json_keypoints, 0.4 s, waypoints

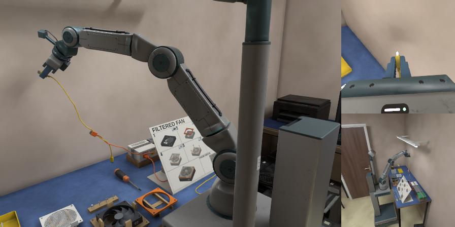R 711 356 514, 70 39 -60, 68 -61 41, 9. Base. Camera -327 590 612, 73 -62 -28, -66 -75 -3
{"arm": {"points": [626.0, 309.7, 585.9, 700.5, 365.0, 508.4, 720.5, 347.1, 520.5]}, "base": [0.0, 0.0, 0.000]}

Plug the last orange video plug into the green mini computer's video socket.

{"arm": {"points": [625.9, 307.4, 617.1, 705.7, 364.7, 546.9, 723.5, 347.8, 558.5]}, "base": [-0.1, 0.0, 0.000]}
